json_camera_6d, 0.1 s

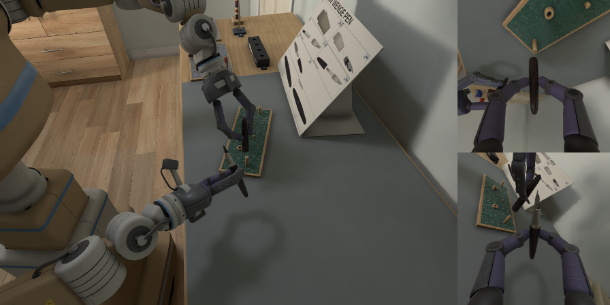R 11 43 580, 71 -38 59, 59 -14 -79, 10, tips 0 -13 145, 0 14 146. L 35 -46 641, 43 87 26, 75 -50 43, 11, tips 0 14 145, 0 -14 145. Base. Camera 560, -5 -69 -72
{"right": {"position": [0.011, 0.043, 0.580], "rotation": [-0.382, -0.916, -0.127, 0.592, -0.137, -0.794], "gripper": 0.010, "thumb": [0.000, -0.013, 0.145], "index": [0.000, 0.014, 0.146]}, "left": {"position": [0.035, -0.046, 0.641], "rotation": [-0.498, -0.008, 0.867, 0.752, -0.501, 0.428], "gripper": 0.011, "thumb": [0.000, 0.014, 0.145], "index": [0.000, -0.014, 0.145]}, "base": [0.000, 0.000, 0.000]}

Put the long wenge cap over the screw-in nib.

{"right": {"position": [0.011, 0.043, 0.579], "rotation": [-0.381, -0.916, -0.126, 0.592, -0.137, -0.794], "gripper": 0.000, "thumb": [0.000, 0.007, 0.135], "index": [0.000, -0.015, 0.130]}, "left": {"position": [0.016, -0.063, 0.619], "rotation": [-0.488, 0.129, 0.863, 0.713, -0.511, 0.480], "gripper": 0.000, "thumb": [0.000, 0.003, 0.140], "index": [0.000, 0.003, 0.138]}, "base": [0.000, 0.000, 0.000]}
